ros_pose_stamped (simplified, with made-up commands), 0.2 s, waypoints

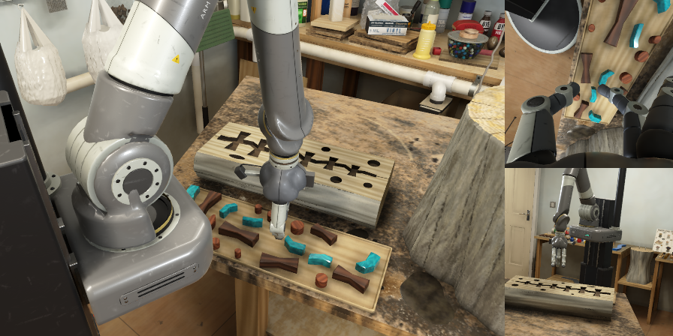R 394 62 152, 4 4 -100, 69 72 6, 32, tips 0 -29 176, 30 125 157, 0 26 178, -30 125 157. Base. Camera -34 -510 794, 43 70 -57, 85 -52 0
pose: {position: {x: 0.3941, y: 0.0621, z: 0.1523}, orientation: {x: 0.371, y: 0.928, z: 0.027, w: 0.012}}
gripper: {position: 0.0319}
thumb: {thumb_x: 0.0000, thumb_y: -0.0287, thumb_z: 0.1756}
index: {index_x: 0.0303, index_y: 0.1251, index_z: 0.1566}
middle: {middle_x: 0.0000, middle_y: 0.0265, middle_z: 0.1779}
ring: {ring_x: -0.0303, ring_y: 0.1249, ring_z: 0.1569}
base: {forward: 0.0000, left: 0.0000, turn_left: 0.000}

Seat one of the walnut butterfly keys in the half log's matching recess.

pose: {position: {x: 0.3941, y: 0.0623, z: 0.1292}, orientation: {x: 0.371, y: 0.928, z: 0.027, w: 0.012}}
gripper: {position: 0.0322}
thumb: {thumb_x: 0.0000, thumb_y: -0.0288, thumb_z: 0.1757}
index: {index_x: 0.0303, index_y: 0.1252, index_z: 0.1567}
middle: {middle_x: 0.0000, middle_y: 0.0268, middle_z: 0.1780}
ring: {ring_x: -0.0303, ring_y: 0.1243, ring_z: 0.1566}
base: {forward: 0.0001, left: 0.0000, turn_left: 0.000}
